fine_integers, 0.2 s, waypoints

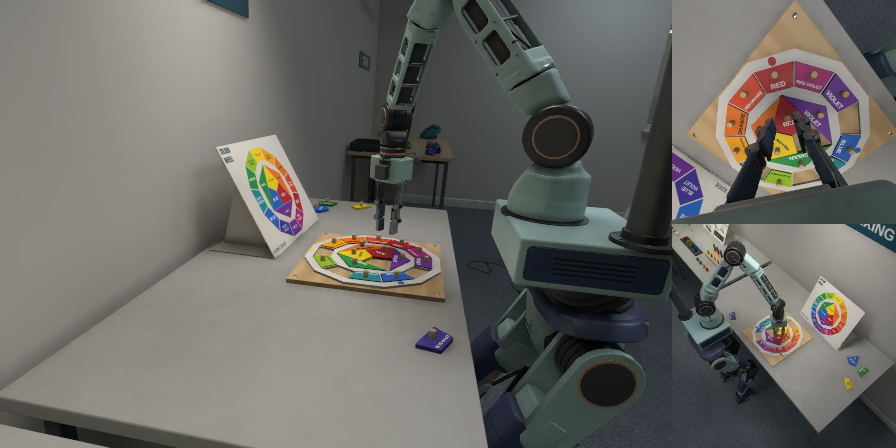R 338 -271 95, 0 0 -100, -87 50 0, 32. Base. Camera 260 838 427, 18 -94 -29, -98 -20 4
33797,-27149,9459,15728,-27176,-59,3156,0,0,0

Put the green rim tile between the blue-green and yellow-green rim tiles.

33790,-27181,9439,15729,-27180,-73,3157,0,-1336,0
